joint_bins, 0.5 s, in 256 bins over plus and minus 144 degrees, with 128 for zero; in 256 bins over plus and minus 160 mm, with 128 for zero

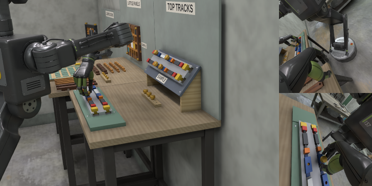R joints 100 21 -108 97 129 -95 -123, 341 -86 67, 0 0 -100, -97 -25 0, 30, tips 15 24 124, 24 70 126, 6 69 125, -10 40 64, -22 39 58. L joints 87 62 -91 86 124 -97 -106, 403 322 66, 0 0 -100, 66 75 0, 30, tips 15 -24 124, 24 -69 125, 6 -70 125, -10 -40 66, -21 -39 60. Torso joints 383. Base. Camera -781 -1276 516, 75 59 -28, 60 -80 -6

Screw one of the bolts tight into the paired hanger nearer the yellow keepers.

129 122 128 133 116 119 104 6 130 147 122 127 117 125 128 118 124 128 128 127 128 128 126 128 128 128 128 128 128 128 81 128 128 128 128 128 128 128 128 128 128 128 128 128 128 128 128 128 128 128
